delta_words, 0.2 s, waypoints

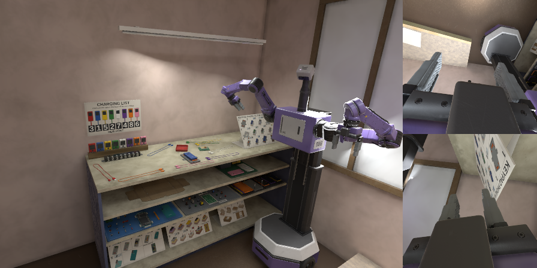R 359 404 2048, 68 72 10, -48 34 81, 42. L 718 404 1097, 0 100 0, -51 0 86, 94. Base. Camera 753, 1 30 95, 100 -4 0

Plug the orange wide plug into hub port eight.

R left 38 down 15 near 53 tipaway 3 ccw 1 L right 0 B500500500
